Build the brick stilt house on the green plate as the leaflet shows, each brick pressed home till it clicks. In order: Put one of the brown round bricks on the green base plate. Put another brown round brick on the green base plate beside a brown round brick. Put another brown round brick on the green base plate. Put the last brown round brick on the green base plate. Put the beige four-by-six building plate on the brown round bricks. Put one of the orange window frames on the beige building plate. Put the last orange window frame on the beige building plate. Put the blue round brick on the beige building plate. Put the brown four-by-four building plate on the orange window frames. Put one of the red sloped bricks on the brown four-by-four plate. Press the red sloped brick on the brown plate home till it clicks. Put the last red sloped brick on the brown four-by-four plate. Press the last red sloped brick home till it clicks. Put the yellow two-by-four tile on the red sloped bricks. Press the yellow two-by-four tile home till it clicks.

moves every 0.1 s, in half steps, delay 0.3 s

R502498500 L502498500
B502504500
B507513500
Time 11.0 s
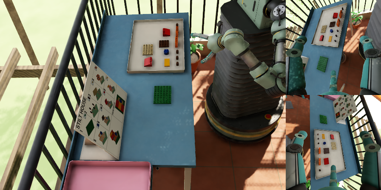C549 R533728651457564436415496553142t500418647i571541647m429541647e555745733 L555763556459564565586503551142t500582647i571459647m429459647e626764483

B513525500
B520537500
B525546500
B528553500
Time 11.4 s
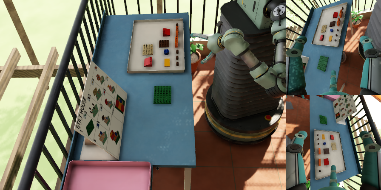C549 R532728648457563435415497553142t500418647i571541647m429541647e553745727 L554763552459565564586503551142t500582647i571459647m429459647e625764478

B529555500
B529555500
B527551500
B523544500
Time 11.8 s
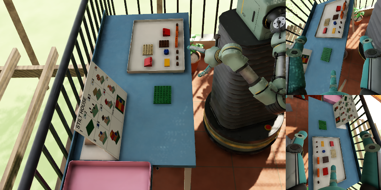C549 R526728625457564436415497553142t500418647i571541647m429541647e548745710 L548764530459564565586502552142t500582647i571459647m429459647e621764461

B518534500
B512522500
B506510500
hold
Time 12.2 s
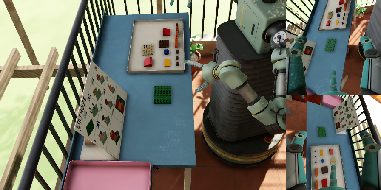C549 R520728600457564436415496553142t500418647i571541647m429541647e542745683 L542764505459564565586502551142t500582647i571459647m429459647e614764433

hold
hold
hold
hold
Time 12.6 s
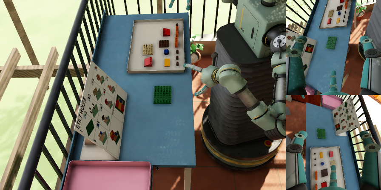C549 R520728600457563436415497553142t500418647i571541647m429541647e542745681 L542763504459564565586503551142t500582647i571459647m429459647e612764431

hold
hold
hold
R504514501503504496500t500503500i497499500m503498500 L508496483500494500500
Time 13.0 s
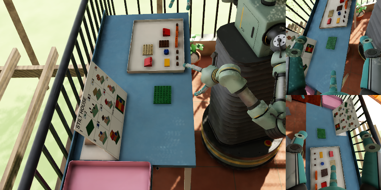C549 R519728599457564436415496553142t500418647i571541647m429541647e541745680 L541763503459564565586502551142t500582647i571459647m429459647e613764431

R502534498507508491500t500512500i490494500m510494500 L512498457500486500500
R505562495514514482500i490494500m510494500 L520498426500478500500
R505584493521518477500t500510499i491495499m509495499 L526500407500470500500
R507602491526522471500t500507499i491495499m509495499 L536498394500466500500
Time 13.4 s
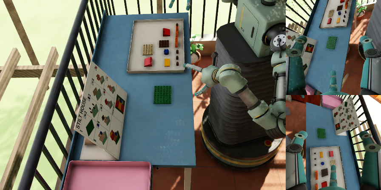C549 R520730599457565437416498555139t500422647i567539647m433538647e541745680 L542763501458564564584502554142t500582647i571459647m429459647e616763430

R507608491526524469500t500506500i490494500m510495500e483516478 L541498390500464500500
R505598493524522473500t500505500i490494500m511494500 L539496404500468500500e618442489
R505586493519518476500t500506500i489494500m511494500 L536496422498474500500e585478501
R503574494519516480500t500507500i490494500m510494500 L535498436498478500500e555526511
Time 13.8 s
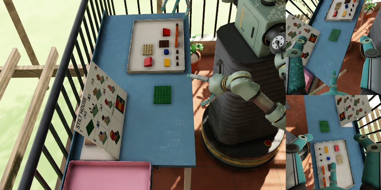C549 R520744598461577449422501562115t500434646i556532646m444532646e541745680 L546763486448564557575502566142t500582647i571459647m429459647e629759426

R503580494519518478500t500508500i490494500m510494500 L539500432498476500500e544562520
R505592493521520475500t500509500i490494500m510494500 L549500420500470500500
R505612491524524469500t500509500i490494500m510494500 L553498420500470500500
R507626491526524467500t500509500i490494500m510494500e484526468 L547498432500474500500
